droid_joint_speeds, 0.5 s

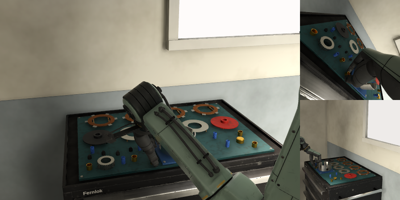R joints -28 2 122 -34 -98 17, 508 99 21, -4 -31 -95, 99 -14 0, 3, tips 19 40 149, 21 70 151, 8 53 86, -13 48 76. Torso joints 747. Base. Camera -142 362 476, 87 -34 -37, -37 -93 0

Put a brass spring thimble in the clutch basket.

[0.00, 0.02, 0.04, -0.01, -0.05, -0.03, 1.00, -0.002, 0.002, -0.002, -0.001, -0.002, -0.002, 0.000, 0.000, -0.003, 0.000, 0.001, -0.003, 0.000, 0.000, 0.000, 0.000]
